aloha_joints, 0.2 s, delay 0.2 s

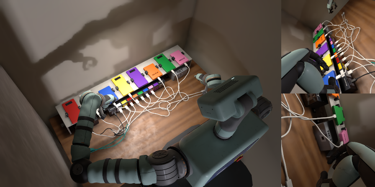R joints -2 46 -11 127 37 -94 46, 386 -367 907, 6 -42 -90, 99 11 1, 10, tips 14 23 91, 14 56 92, 5 36 62. L joints 48 67 -38 103 120 -77 -17, 473 228 1042, 9 2 -100, -26 97 0, 9, tips 15 -24 90, 14 -55 92, 5 -36 62. Torso joints 316. Base. Camera -86 446 2074, 44 -32 -84, -56 -83 2
[0.845, 1.170, -0.658, 1.796, 2.090, -1.351, -0.304, 0.12, 0.015, -0.024, 0.090, 0.014, -0.055, 0.092, 0.005, -0.036, 0.062, -0.036, 0.797, -0.189, 2.224, 0.639, -1.637, 0.797, 0.13, 0.014, 0.023, 0.091, 0.014, 0.056, 0.092, 0.005, 0.036, 0.062, 0.316, 0.000, 0.000, 0.000]

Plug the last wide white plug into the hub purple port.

[0.846, 1.169, -0.658, 1.795, 2.089, -1.352, -0.304, 0.11, 0.015, -0.023, 0.091, 0.014, -0.055, 0.092, 0.005, -0.036, 0.063, -0.164, 0.655, -0.143, 2.215, 0.460, -1.822, 1.022, 0.13, 0.014, 0.023, 0.091, 0.014, 0.055, 0.092, 0.005, 0.036, 0.062, 0.316, 0.000, 0.000, 0.000]
